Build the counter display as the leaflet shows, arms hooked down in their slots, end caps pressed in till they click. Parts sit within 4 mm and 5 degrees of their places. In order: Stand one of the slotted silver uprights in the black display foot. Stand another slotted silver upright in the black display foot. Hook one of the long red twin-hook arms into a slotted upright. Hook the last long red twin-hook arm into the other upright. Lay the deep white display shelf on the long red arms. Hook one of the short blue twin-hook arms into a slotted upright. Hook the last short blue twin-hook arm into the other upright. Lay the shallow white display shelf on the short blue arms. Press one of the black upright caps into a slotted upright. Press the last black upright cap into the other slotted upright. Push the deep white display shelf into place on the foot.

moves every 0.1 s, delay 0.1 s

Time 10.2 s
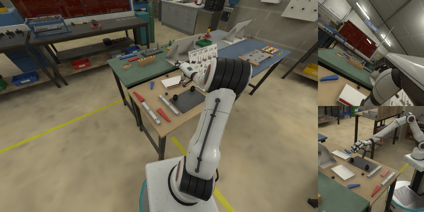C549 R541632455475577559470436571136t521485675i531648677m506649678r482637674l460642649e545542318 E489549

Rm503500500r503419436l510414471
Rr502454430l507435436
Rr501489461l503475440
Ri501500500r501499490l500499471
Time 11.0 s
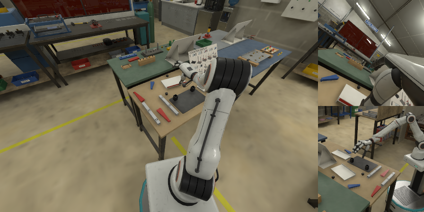C549 R541632455475577559470436571131t522489676i533640678m509644678r486557595l470555585e545542318 E489549

R501502501t500513500i500489500m500488500
R501502502t500512500i500488500m500488500
R501503503t500512500i500488500m500488500
R501505503t500513500i500488500m500488500
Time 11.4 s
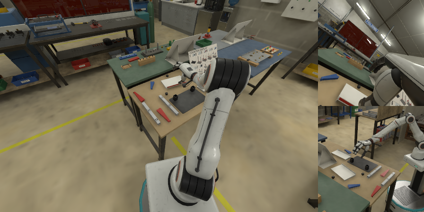C549 R541634457475577559470436571099t522505677i533624678m509628678r486557594l470555585e546544320 E489549

R502507504t500512500i500488500m500488500
R503507505t500511500i500488500m500488500
R503508506500500500500t500510500i500488500m500488500
R503509506t500510500i500488500m500488500
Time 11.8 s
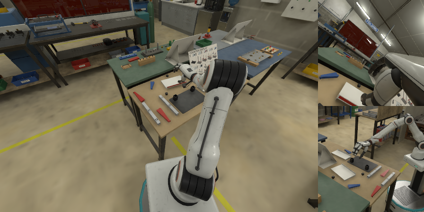C549 R542637459475577559470436571068t522520677i533608678m509612678r486557594l470555585e547546323 E489549

R503510507t500509500i500488500m500488500
R503510508t500509500i500488500m500488500
R503513509500500500500t500510500i500489500m500488500
R504513509t500510500i500494500m500490500
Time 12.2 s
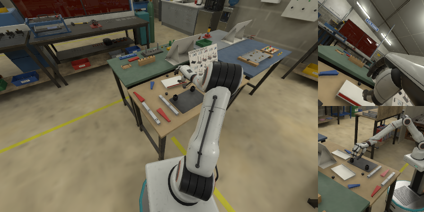C549 R544643463474577558470436571040t522532677i534592678m509596678r486557594l470555585e549551328 E489549

R504513509t500511500i500497500m500495500
R504513509t500504499i500497499m500497499
R503513509t499500500i500499500m500499500
R503513508t500503500
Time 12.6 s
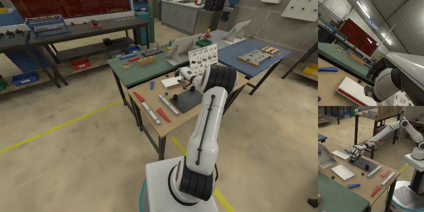C549 R546649468474577558470436571027t522540676i534588678m509590678r486557594l470555585e551557333 E489549

R504513508t501511498i499496499m500496499r500500498l500500498
R504514509t500501500i500501500m500499500r500500499l500500499
R504513509t499499500m500501500r500500501l500500501
R503513508t499497501r500500501
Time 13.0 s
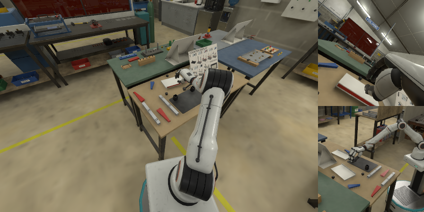C549 R547656472474577558470436571023t522544676i533589678m509588678r486557593l470555584e552563337 E489549

R503512508
R503512507
R503510506
R502510505
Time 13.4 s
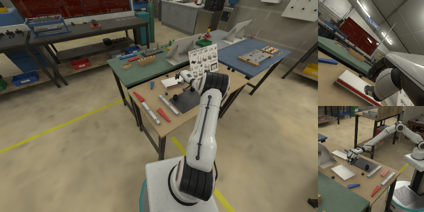C549 R549661475474577558470436571024t521544676i534589678m509590678r486557594l470555585e554569340 E489549

R502508505501501500500
R502508505
R502506504
R501505502
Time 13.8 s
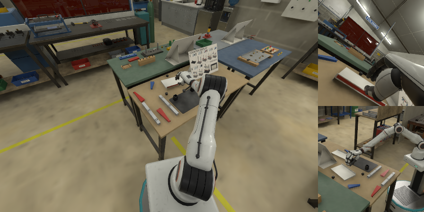C549 R550665478475577559470436571024t521544676i534589678m509590678r486557594l470555585e554573343 E489549

R501503502
R500503501
R500503501
hold
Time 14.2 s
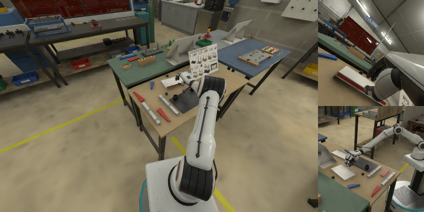C549 R550667479475577559470436571024t521544676i534589678m509590678r486557594l470555585e555575344 E489549

hold
hold
R500499499
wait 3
R500498499
R501498498
hold
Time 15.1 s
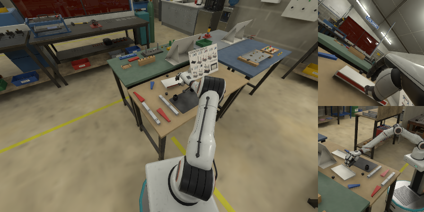C549 R551667479475577559470436571024t521544676i534589678m509590678r486557594l470555585e555575344 E489549

R500499499
hold
hold
R499500498
R499501497
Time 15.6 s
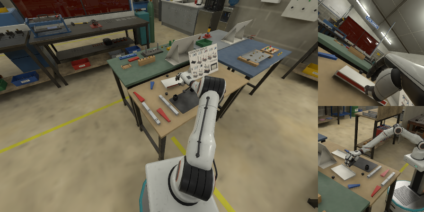C549 R551668479475577559470436571024t521544676i534589678m509590678r486557594l470555585e555575344 E489549

R498501496
R498501496
R498502495
R499503495
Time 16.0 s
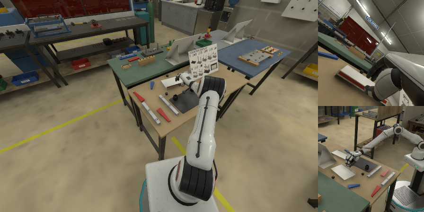C549 R550669477475577559470436571024t521544676i534589678m509590678r486557594l470555585e555575343 E489549

R499503497
R499503500
R499504501
R499504501
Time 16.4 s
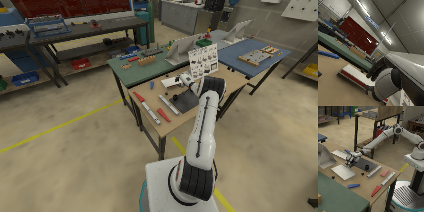C549 R550671477475577559470436571024t521544676i534589678m509590678r486557594l470555585e555576344 E489549

R499504500
R499504500
R499503500
R499503500
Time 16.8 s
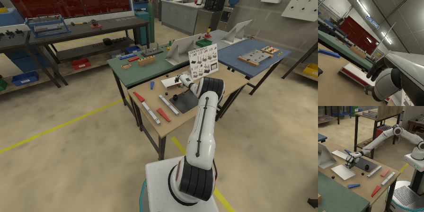C549 R549673478475577559470436571024t521544676i534589678m509590678r486557594l470555585e555577345 E489549

R499503501
R499504501
R499503500
R500503499
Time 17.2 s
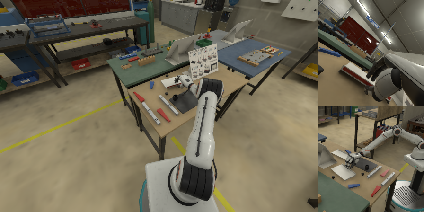C549 R549675478475577559470436571024t521544676i534589678m509590678r486557594l470555585e555579346 E489549

hold
R500500499
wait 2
Rt500504500i500496500m500497500
Rt500505500i500495500m500496500
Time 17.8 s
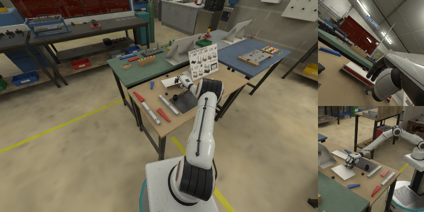C549 R549675478475577559470436571023t521545676i534589678m509589678r486557594l470555585e555579346 E489549

Ri500495500m500495500
Rt500504500i500495500m500495500
Rt500504500i500495500m500495500
Rt500504500i500494500m500495500
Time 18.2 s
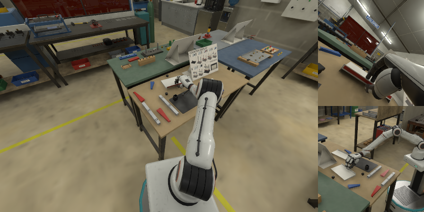C549 R549675478475577559470436571010t522551676i534582678m509582678r486557594l470555585e555579346 E489549

Rt500504500i500499500m500499500
R500500499t500504500m500501500
Rt500504500
Rt500504500
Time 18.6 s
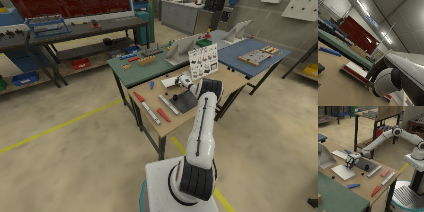C549 R549676478475577559470436571005t522555677i534582679m509582678r486557594l470555585e555580346 E489549

Rt500501499i500497499m500498499
Rt501515494i498489496m500491496r500500497l501500497
Rt503528488i497483494m499485493r500500496l501501496
Rt504533484i496480492m499483491r500500496
Rt504532485r500500496l501501496
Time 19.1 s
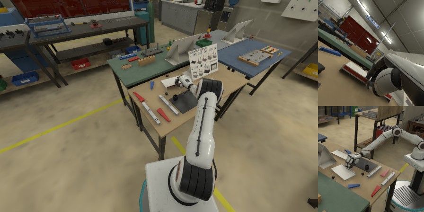C549 R549676478475577559470436571000t522560675i534580678m509580677r486557590l470556581e555580346 E489549

R499499499t504530486m499483491r500500496
R499500499r500501496l501501497
R499501499r500501496l500501497
R499501499501500500500
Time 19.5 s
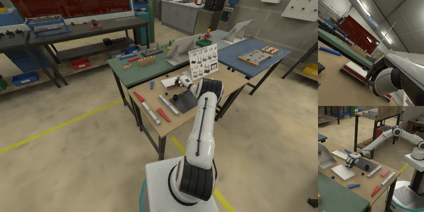C549 R549676478475577559470436571000t522561674i535580678m510580677r486558585l470558577e555580346 E489549

R499502499r499501496l500501497
hold
Rt504529487r500501497l500501497
Ri495480491r500502498
